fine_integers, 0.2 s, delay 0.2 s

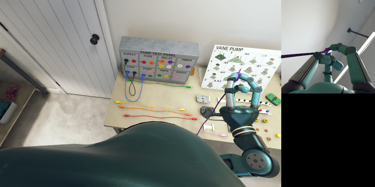R 421 -185 1348, 81 31 50, -47 -17 87, 20, tips 0 29 105, 13 8 150, -10 6 148. Base. Head 18 61. Camera 86 21 1689, 47 16 -87, 32 -95 0
42108,-18458,134759,6863,10002,17274,2029,0,2923,10500,1302,752,15024,-958,553,14759,0,0,0,3207,10567

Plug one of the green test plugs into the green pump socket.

42607,-18453,134590,6902,10031,17266,543,0,2929,10493,-524,-263,13812,599,-364,13665,0,0,0,3188,10565
